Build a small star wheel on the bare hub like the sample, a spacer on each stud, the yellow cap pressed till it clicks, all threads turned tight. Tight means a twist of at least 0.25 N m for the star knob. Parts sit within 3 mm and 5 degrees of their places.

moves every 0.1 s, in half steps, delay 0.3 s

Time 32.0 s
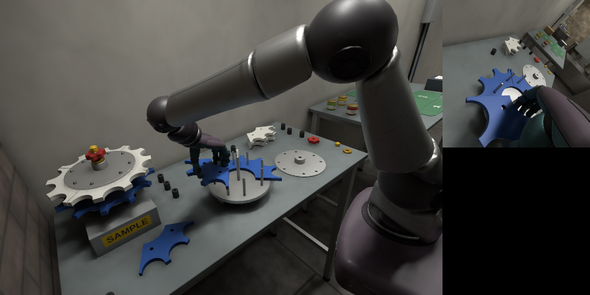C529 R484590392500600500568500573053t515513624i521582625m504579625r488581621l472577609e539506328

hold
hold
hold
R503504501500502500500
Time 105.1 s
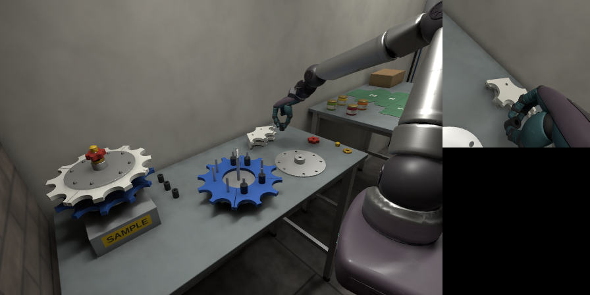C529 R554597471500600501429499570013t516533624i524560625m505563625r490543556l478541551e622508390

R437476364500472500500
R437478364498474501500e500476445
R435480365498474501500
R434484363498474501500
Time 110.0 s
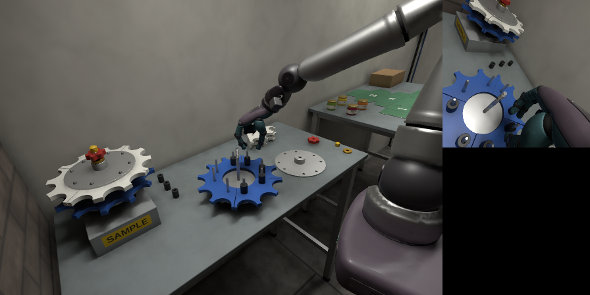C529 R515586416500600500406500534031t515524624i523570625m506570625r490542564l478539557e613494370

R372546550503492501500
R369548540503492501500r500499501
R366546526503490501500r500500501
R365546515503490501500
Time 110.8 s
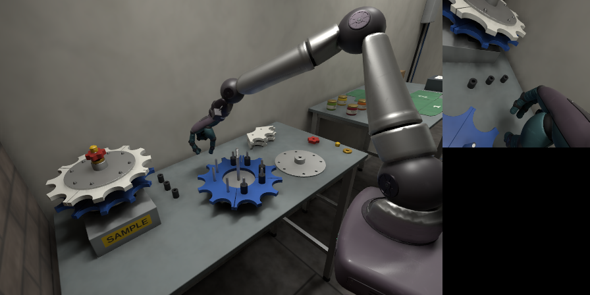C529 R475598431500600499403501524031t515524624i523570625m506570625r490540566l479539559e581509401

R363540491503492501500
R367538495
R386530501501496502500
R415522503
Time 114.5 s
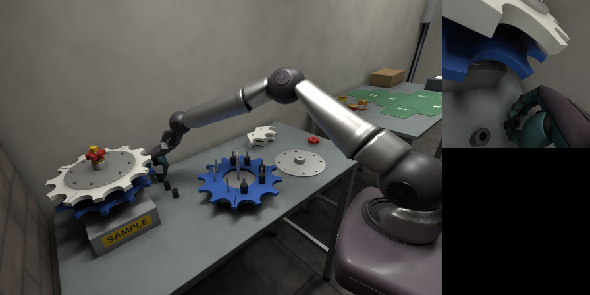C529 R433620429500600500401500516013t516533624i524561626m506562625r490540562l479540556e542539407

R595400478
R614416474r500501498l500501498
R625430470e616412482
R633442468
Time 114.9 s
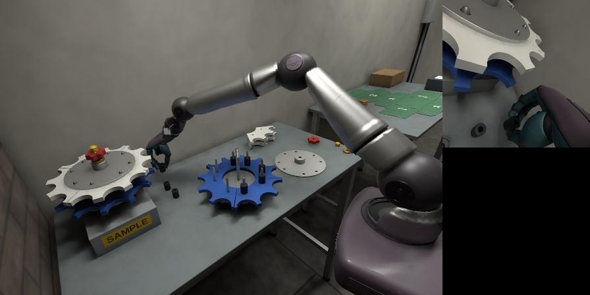C529 R439606428500600500401500516013t516533624i524561625m505562625r490540559l478541553e548530406

R637450466r500501499l500501499
R641458466
R641464466
R631476469t500515495r499501499
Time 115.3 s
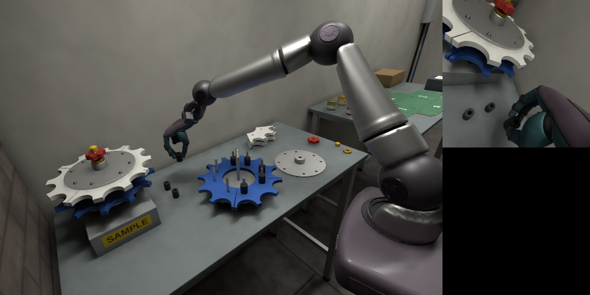C529 R458595423499600500401499516013t516533624i524561625m505562625r490541557l478541552e565515403

R611488473
R580498479
R546500488
R521500493
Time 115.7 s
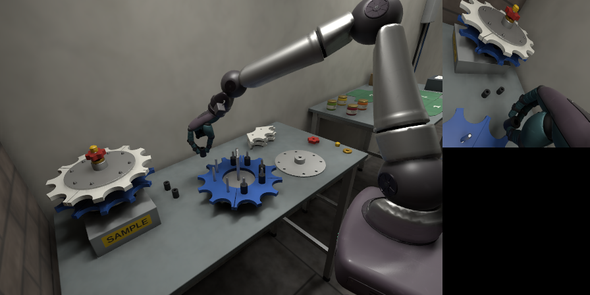C529 R480589418499600501401499516013t515533624i524561625m505562625r490542556l478542551e584504395

hold
hold
hold
R504506498
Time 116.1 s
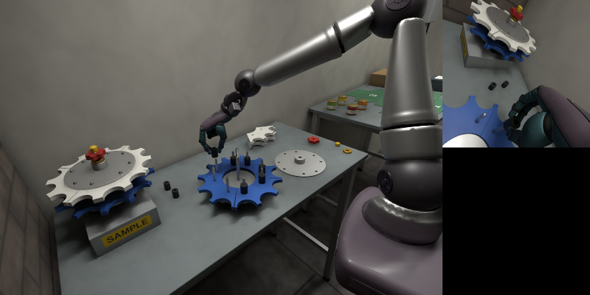C529 R488589416500600500401500516013t515533624i524561625m505562625r489542556l478542551e592501391

R505512497
R505522497
R505532497
R504548498
R502564499
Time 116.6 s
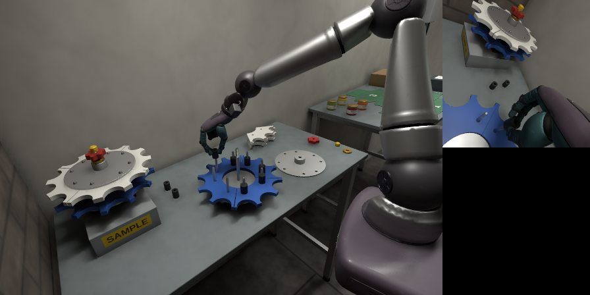C529 R488591416500600500401500516013t515533624i524561625m505562625r489542556l478542551e592501391

R502568499
R502560499
R502540499
hold
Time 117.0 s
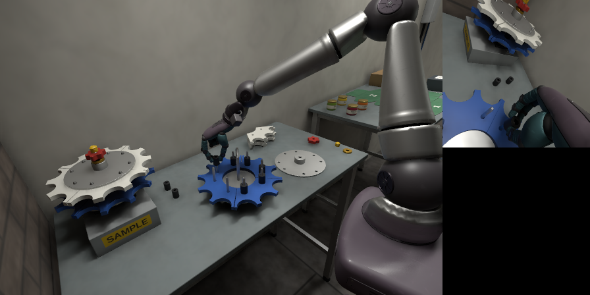C529 R488599416500600500401500516013t515533624i524561625m505562625r489542556l478542551e591503393

hold
hold
hold
R502498499t500508498i499496499m500496498
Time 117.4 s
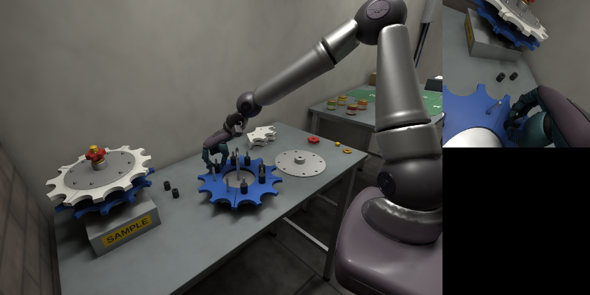C529 R488605416500600500401500516013t515533624i524561625m505562625r489542556l478542551e588505396

R502496499t500501500i500500501m500499500
Rt500498500i500502500m500502500
R502492499t500496500i500504500m500504500
R502472499t500493500i500508499m500508500r500499502l500499501
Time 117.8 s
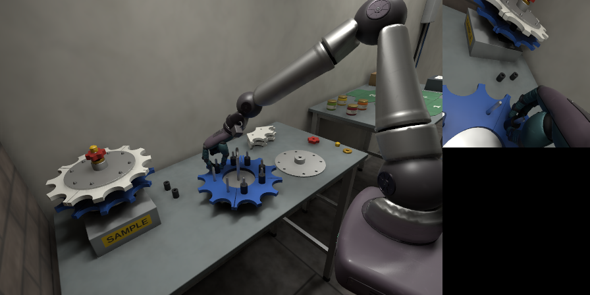C529 R488605416500600500401500516014t515532624i524561625m505562625r489542556l478542551e587505396

R499448498500502500500t500493500r501497503l501498505
R491422496499510503500t500496500i500504500m501504500r500498506l500499503
R477414492500522504500r500499504l501498505e497462440
R456436486502534508500r500500503l500500503
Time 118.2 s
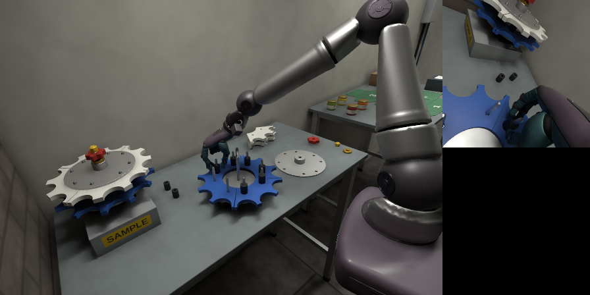C529 R488603416500600500401500516026t515527624i524567625m505568626r490542557l478542552e588504396

R441470480502542508500r500500502l500500502
R431502478505546509500r500500502l500500502e406470419
R429518479505546509500r500500502e396482423
R428528478506544511500r500500502e392492427
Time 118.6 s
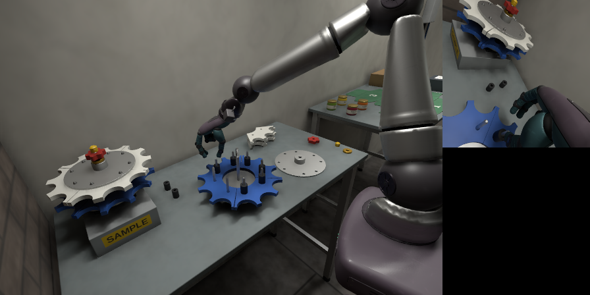C529 R484592415498600500404498528031t515524624i524570625m506570626r490540562l478540557e588499388

R428534478506542511500r500500502e389504431
R423542476505540509500l501500501e382516435
R409558472507540508500e368532433
R404570471507538508500l501499501e360546431
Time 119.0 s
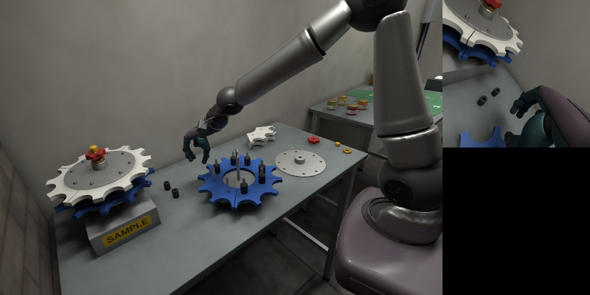C529 R472595412494600503414493551031t515524624i524570625m506570626r490540565l478540559e572496376

R411570471506530506500e374552441
R431558478505520504500e403546457
R458536486e442532477
Re471516489
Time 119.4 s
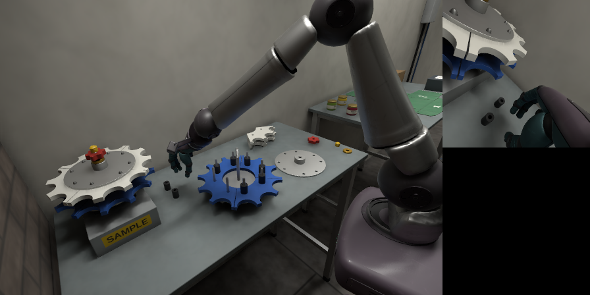C529 R458605408491599508427489568031t515524624i524570625m506570626r490540566l479539560e552499366

R496504497501502502500
R502500499
hold
R503500501
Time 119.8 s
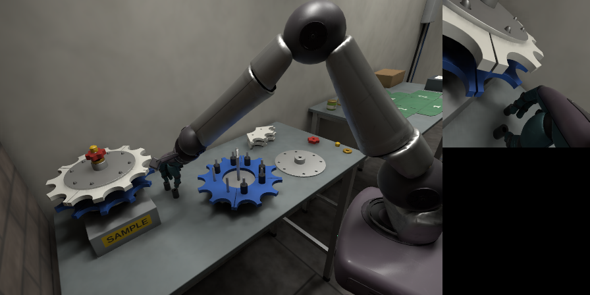C529 R451610406491599510432487572031t515524624i524570625m506570626r490540566l479539560e540505361

R503512501
R505530502
R504546500
R504554500
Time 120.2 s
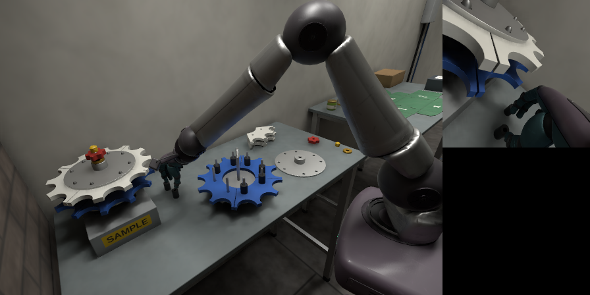C529 R451611405490599510432486572031t515524624i524570625m506570626r490540566l479539560e540505360

R504546498e468524488
R503530501t500502500i500497500m500497500
R503514501t500508500i500491500m500491500
Rt500505499i500497499m500497499l500500499
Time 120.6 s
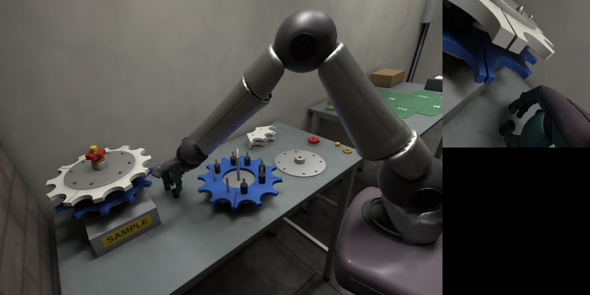C529 R451618406490599510432486572031t515524624i524570625m506570626r490540566l479539560e536508358

Rt500504500i500494500m500494500l500501500
R503498501t500503500i500495500m500495500
Ri500496500m500495500
Rt500501499i500499499m500499499
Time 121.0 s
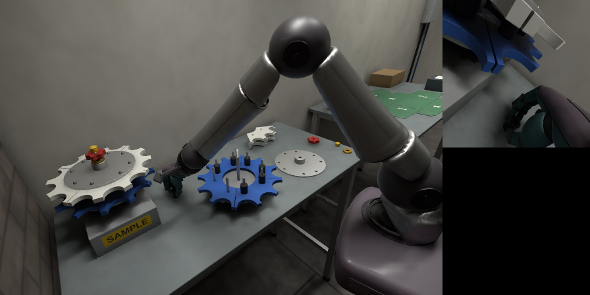C529 R451621405490599510432486572019t515530624i524564625m506565625r490540566l479539559e533510357

Rt501508498i499498499m500497498r500501498l500500498
Rt501514495i499495498m499494497r500500497
Rt501516495i499493498m499493497r500500497l501500497
Ri499492498m499492497r500500497
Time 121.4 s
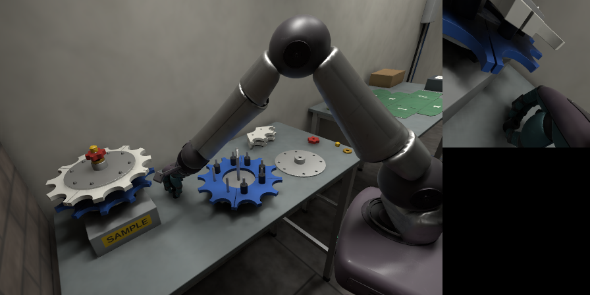C529 R451621406490599510432486572017t515530624i524561625m507562625r490540566l479540560e533510357

R502492499m500492497r500500497l501500498
R504474498r500500497l500500498
R508450498500502500500r500500497l500500498
R524420494500504500500
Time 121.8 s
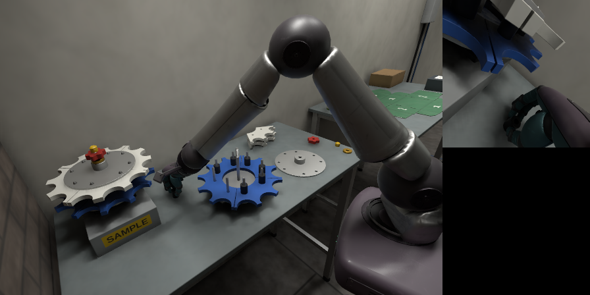C529 R451621406490599510432486572014t516532623i524561625m506561625r490540562l479540556e533510357

R542402486500506500500r500501497l500501498
R567398477500508500500
R586408469500512500500
R602422465500514500500r500501499l500501498
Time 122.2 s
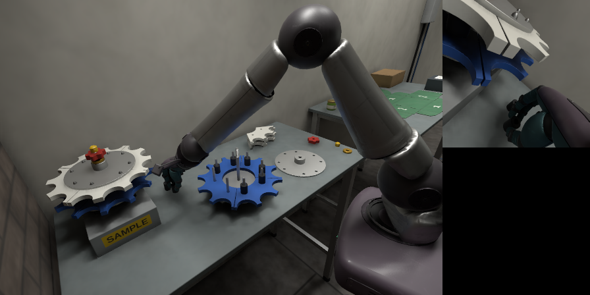C529 R452613405490599510433486573014t515532623i524560625m506561625r490540559l479540554e538507359

R610434460500514500500
R617442459499514498500
R620452457499512498500r499501499
R622462456499512498500
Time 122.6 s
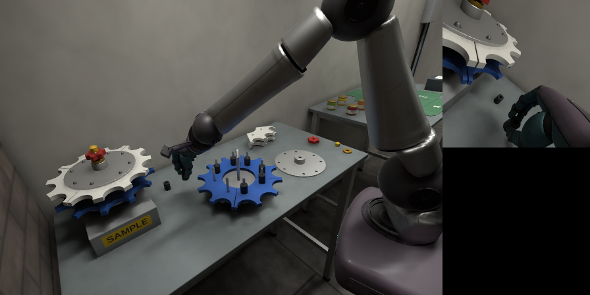C529 R465598400491599511438486577014t515532623i524560625m506561625r490541557l478541552e553496355

R618474458500510500500
R603486464500508500500
R580494472
R548500483
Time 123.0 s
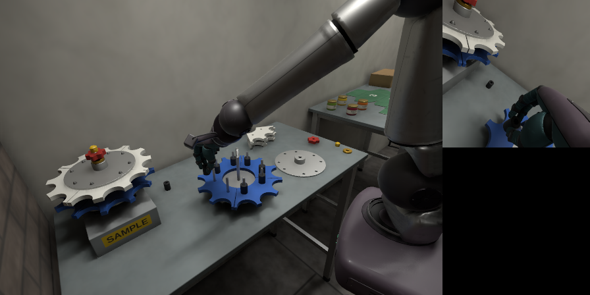C529 R484591394492599511443486581014t515532623i524560625m506561625r490542556l478542551e572490349

R523500492
hold
hold
R504506500499500498500
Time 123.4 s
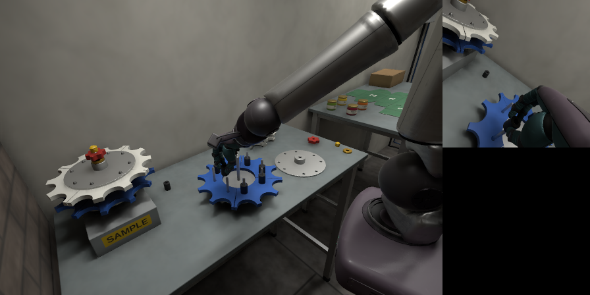C529 R496589389492599512446486583014t515532623i524560625m506561625r490542556l478542551e585488345

R504514500
R504524500
R502534499
R502550499
R502564499
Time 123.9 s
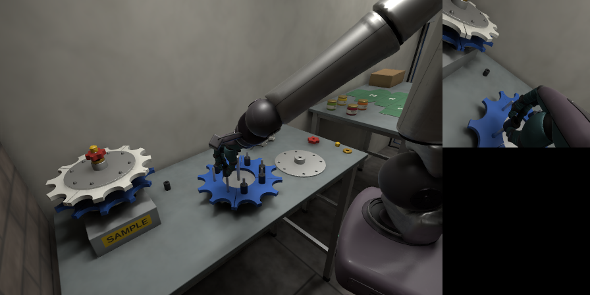C529 R497590389493599511445486583014t515532623i524560625m506561625r490542556l478542551e585488345

R503568501
R503560501
R503542501
Rt499514496i498492497r500501499
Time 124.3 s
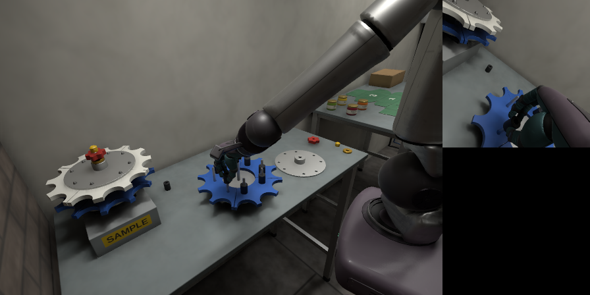C529 R497597389493599511445487583014t515532623i524560625m506561625r490542556l478542551e579488346

hold
hold
hold
R503498501t501511497i499495498m500495498
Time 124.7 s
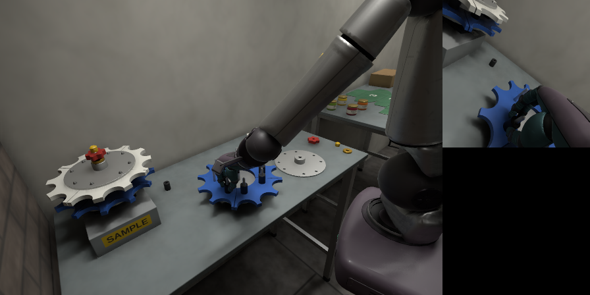C529 R497605389493599511445487583014t515532623i524560625m506561625r490542556l478542551e572489348

Rt500504499i500498499m500498499
R503496501t500499500i500501500m500501500
R503494501t500497500i500503500m500503500
R503474501t500495500i500505500m500505500
R501448502t500493500i500509500m500507500r500498504l500498504
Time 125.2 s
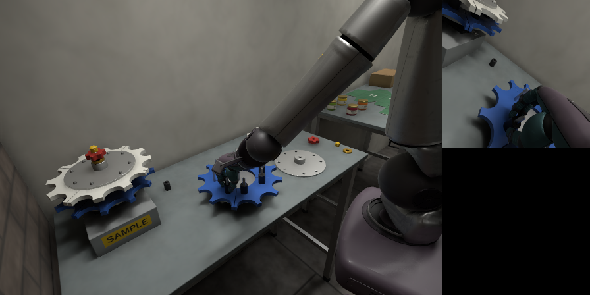C529 R497605389493599511445487583015t514531624i523561625m506562625r490543556l478542551e572489348

R496412505498498501500t500495500i500507500r500499503l500499503
R487394509497492499500i500504500m500503500r500498507l501498506
R454426525496484497500r500499504l501500503
R422476541495476496500l500500503
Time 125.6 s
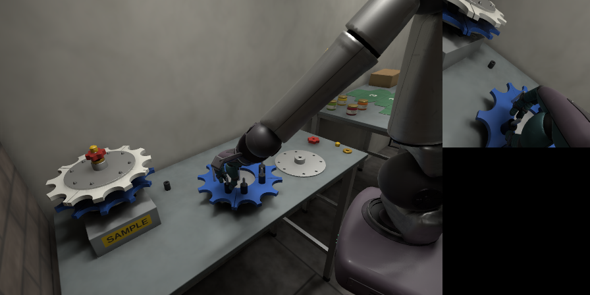C529 R496601389493599511445487583028t514525624i523568625m506568625r490541558l478541553e575489347

R394524556494472494500r500500502l500500502
R382546563493470495500r500500502
R381554565493470495500r500500502
R381556565493470495500r500500502l501500501
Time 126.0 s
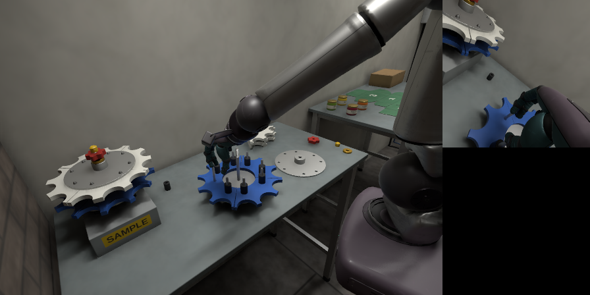C529 R489591393493599509438489578031t514524624i523570625m506570625r490540562l478540557e580488347

R381558565494470494500r500500502
R381558565494470494500e413574623
R381556565495474496500e421586626
R384550563495476496500l500499501
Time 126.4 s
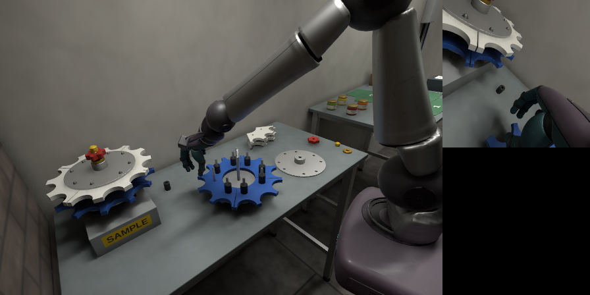C529 R469599402497600504426495567031t514524624i523570625m506570625r490540565l479540559e561493358

R398538556
R418526545497488499500
R449514528
R474506514
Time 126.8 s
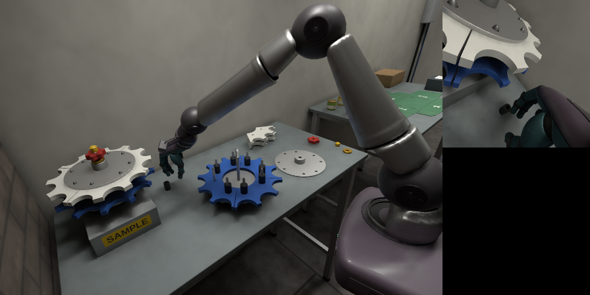C529 R450608412500600500417500556031t514524624i523570625m506570625r490540566l479539560e548506377

hold
hold
hold
hold
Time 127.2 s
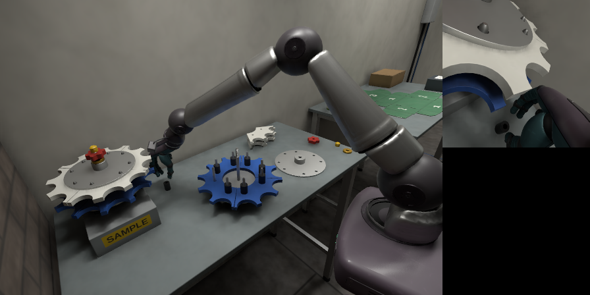C529 R441611417501600500415501553031t514524624i523570625m506570625r490540566l479539560e542515385

R502518499
R504536498
R504552498
R504552498
R503540501
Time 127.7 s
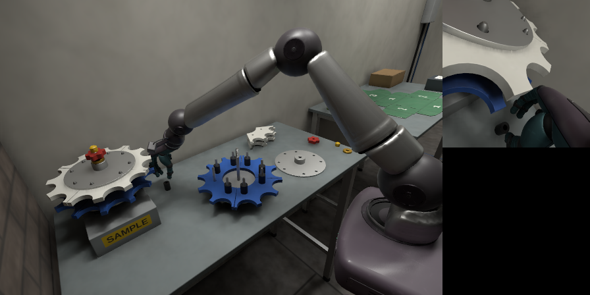C529 R441612417500600500415500553031t514524624i523570625m506570625r490540566l479539560e541516386

R503526501t501504500i500495500m500494500
Rt501510500i500489500m500489500
Rt501510500
R502498499t500505501i500496500m500495500
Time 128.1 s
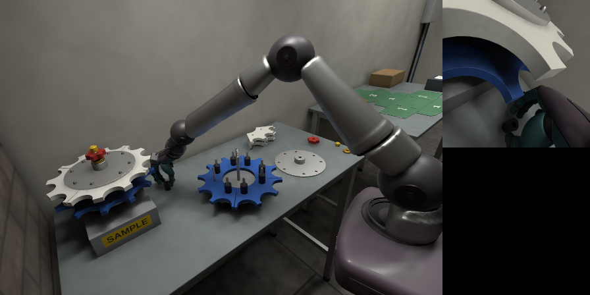C529 R441620417500600500415501553031t514524624i523570625m506570625r490540566l479539560e538519385

Rt500500499m500499499
Rt501507498i499498499m500496498r500500498l500501498
Rt501513496i499494498m500493497r500500497l501500497
Rt501515496i499493498m500493497l501500497
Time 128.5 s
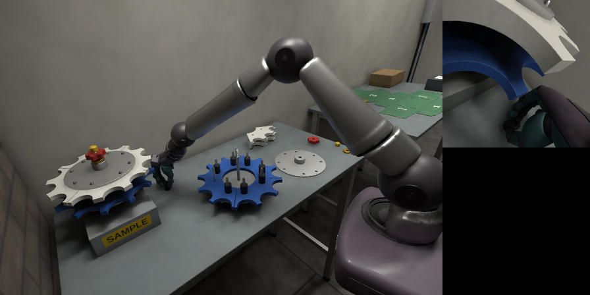C529 R441621417500600500415500553016t515530625i524561625m506561626r490540566l479539560e537519385

Rt501515495i499492497m500491496r500500497l501501497
Rt501515495r500500497l501501497
Rt501512496i499493498m499492497
R504486500t500510497i499495499m499494498r500500497l500500498
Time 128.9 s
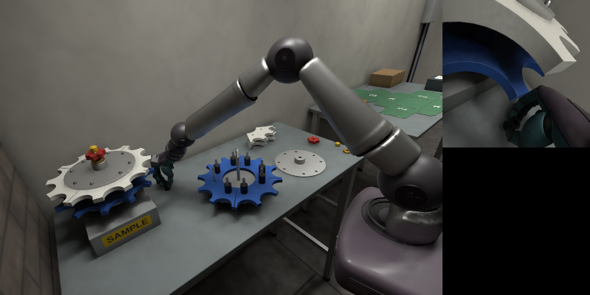C529 R441621417500600500415500553014t515532624i524561625m506561625r490540563l479539557e537519385

R507466501l500500498
R513444502r500501497l500500498
R519426506l500501498
R533416502500496500500
